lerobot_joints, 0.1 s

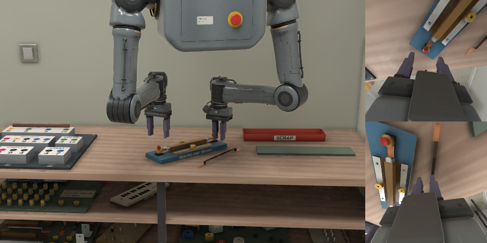R joints -9 12 -40 107 55 -94 26, 303 -134 80, 1 0 -100, -65 -76 0, 21. L joints -13 9 -29 113 10 -98 -20, 312 112 111, 0 0 -100, -65 -76 0, 60. Torso joints 635. Base. Camera -1661 488 713, 94 -23 -27, -24 -97 -1
{"right_j1.pos": -9.0, "right_j2.pos": 12.3, "right_j3.pos": -39.6, "right_j4.pos": 107.1, "right_j5.pos": 55.3, "right_j6.pos": -93.9, "right_j7.pos": 26.1, "right_grip.pos": 22, "left_j1.pos": -12.7, "left_j2.pos": 8.8, "left_j3.pos": -29.2, "left_j4.pos": 113.0, "left_j5.pos": 10.2, "left_j6.pos": -97.6, "left_j7.pos": -20.4, "left_grip.pos": 63, "t1.pos": 634.8, "forward.pos": 0.0, "left.pos": 0.0, "turn_left.pos": 0.0}

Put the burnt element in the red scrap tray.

{"right_j1.pos": -12.1, "right_j2.pos": 12.2, "right_j3.pos": -41.3, "right_j4.pos": 107.4, "right_j5.pos": 60.8, "right_j6.pos": -90.5, "right_j7.pos": 34.2, "right_grip.pos": 22, "left_j1.pos": -12.5, "left_j2.pos": 8.8, "left_j3.pos": -29.2, "left_j4.pos": 113.5, "left_j5.pos": 10.2, "left_j6.pos": -98.3, "left_j7.pos": -20.3, "left_grip.pos": 63, "t1.pos": 634.8, "forward.pos": 0.0, "left.pos": 0.0, "turn_left.pos": 0.0}
